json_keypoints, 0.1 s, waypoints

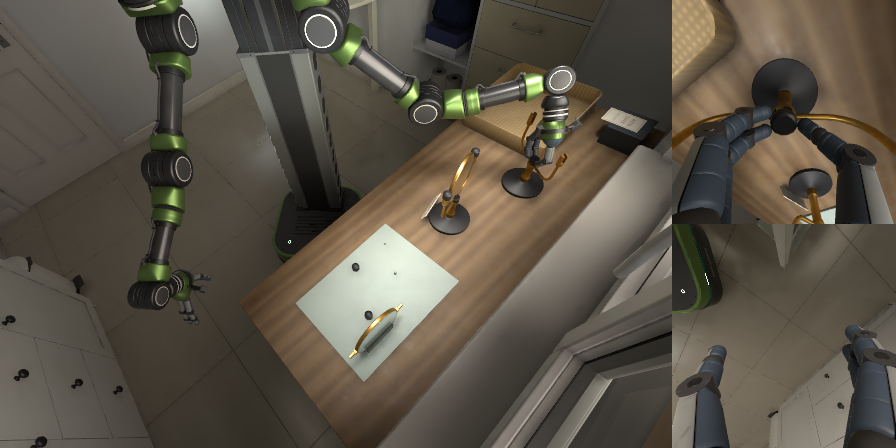R 646 -212 -9, 0 0 -100, 100 0 0, 126, tips 0 -75 146, 12 74 147, -12 74 147. L 167 844 127, -1 -1 -100, 99 17 -1, 28, tips 0 24 145, 12 -22 146, -12 -20 146. Base. Camera 948 405 946, -53 -17 -83, -11 98 -13
{"right": {"points": [646.3, -212.4, 110.6, 572.9, -212.5, -9.2, 719.0, -212.5, -9.6], "thumb": [0.0, -74.8, 145.6], "index": [11.5, 73.6, 146.7], "middle": [-11.5, 73.6, 146.7]}, "left": {"points": [168.3, 844.8, 246.8, 190.4, 848.2, 126.5, 143.4, 840.0, 127.1], "thumb": [0.0, 23.7, 144.7], "index": [11.5, -21.7, 146.1], "middle": [-11.5, -20.5, 145.9]}, "base": [0.0, 0.0, 0.000]}

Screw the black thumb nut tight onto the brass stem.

{"right": {"points": [646.6, -212.1, 110.4, 573.3, -212.1, -9.5, 719.4, -212.1, -9.7]}, "left": {"points": [168.7, 844.0, 246.8, 186.2, 861.6, 126.6, 149.6, 826.4, 126.9], "thumb": [0.0, 23.9, 144.6], "index": [11.5, -23.5, 146.0], "middle": [-11.5, -23.1, 145.9]}, "base": [-0.1, 0.5, 0.000]}
